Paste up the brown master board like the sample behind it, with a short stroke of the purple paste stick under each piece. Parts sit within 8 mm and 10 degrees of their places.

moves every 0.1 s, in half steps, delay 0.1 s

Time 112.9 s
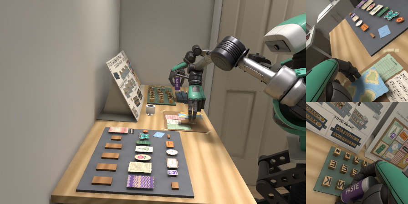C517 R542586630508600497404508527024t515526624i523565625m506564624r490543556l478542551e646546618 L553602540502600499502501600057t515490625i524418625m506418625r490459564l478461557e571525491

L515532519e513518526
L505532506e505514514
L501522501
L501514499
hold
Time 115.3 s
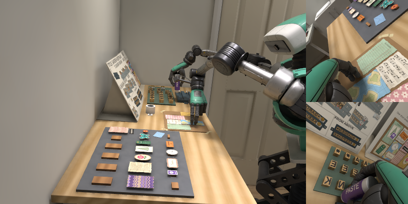C517 R542586629508600497404508527024t515526624i523565625m506564624r490543556l478542551e646546618 L555607544502600500503500600063t514492625i524414625m506414625r490459564l478461557e572528494

R506500468 L487454471500504500500e475482461
R508500455 L475458449500510500500t501503500l501500501e458484433
R510500440500498500500 L462468426500518500500e454480417
R513500426 L456478413500528500500e465468411
R517502412500494500500 L456486410499534499500
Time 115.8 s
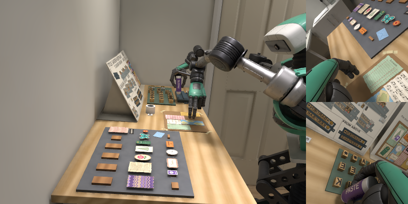C517 R544587618508600498404508527024t515526624i523565625m506564624r490543556l478542551e649546619 L548597531502600500513500599078t515500625i524407626m506407625r490459566l479461559e563522476

R519500399500492500500 L457490414497538500500
R520504395499490499500 L460496417497538500500
R521502392499488499500 L461500422499538499500
R521502389499488499500 L462500426500538500500e498482418
R521502389500488500500 L464498430499536501500e498492415
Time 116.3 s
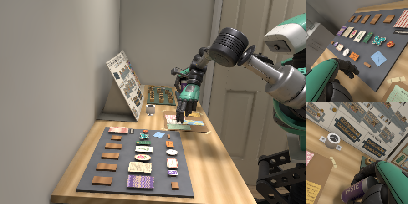C517 R549587591508600498402508518024t515526624i523565625m506564624r490543556l478542551e648546619 L537595509502600499547499588078t515500625i524407625m506407625r490459566l479461559e560516452

R521504389500488500500 L466498433499536501500
R521504389499488499500 L468500432500538500500
R519504390499488499500e464486487 L468498432500538500500
R521502392499488499500 L466498433500538500500e513522404
R520502398500490500500 L466500433499538501500e513542399
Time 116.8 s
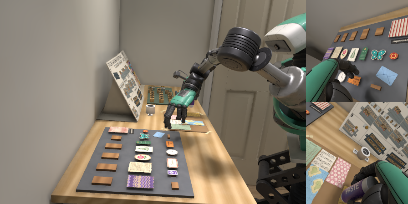C517 R555588561508600499401508508024t515526624i523565625m506564624r490543556l478542551e638543615 L528595491502600499575499566078t515500625i524407625m506407625r490459566l479461559e562518427

R519504405500490500500 L466500433499536501500e518556395
R515508413499492499500 L468500432500536500500e526570395
R514508423 L465498429500538500500e537576398
R513512431499498501500 L464500425500538500500e548574407
R511514441499498501500 L461500422499538501500
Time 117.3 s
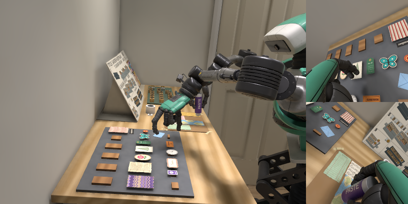C517 R559590539509600500400509501024t515526624i523565625m506564624r490543556l478542551e628541610 L519595474501600498592499539078t515500625i524407625m506407625r490459566l479461559e567532404

R509522457 L459500416499538501500
R506524471 L456498410500536500500
R503524486 L453500407500532500500
R502524496 L453502407500528500500
R500520500 L457506414500516500500
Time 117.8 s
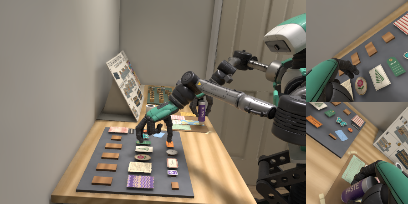C517 R560596528508600499400508500024t515526624i523565625m506564624r490543556l478542551e621543605 L506595448501600498600499504078t515500625i524407625m506407625r490459566l479461559e587551383

R500514500 L464506428499506501500
R501510501 L472510442
R501508501 L479514457
R500506500 L488516475
R500504500 L495516491
